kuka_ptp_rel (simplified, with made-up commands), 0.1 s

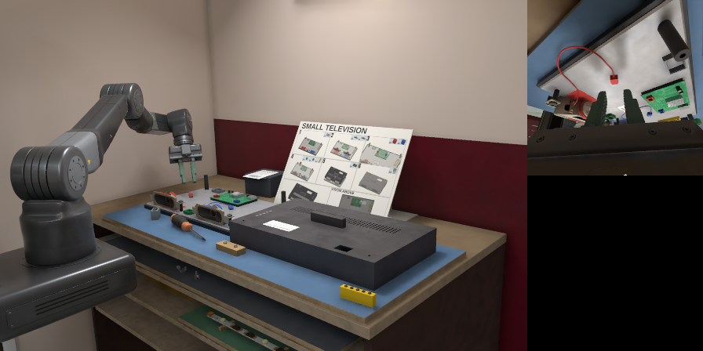R joints -38 81 19 -12 109 -23, 647 320 86, -26 -46 -85, 87 -50 1, 25. Torso joints 462. Base. Camera -351 -1060 482, 68 69 -23, 71 -71 -4

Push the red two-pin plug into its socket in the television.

PTP_REL {A1 0.06, A2 0.04, A3 -0.17, A4 0.14, A5 0.08, A6 -0.02}
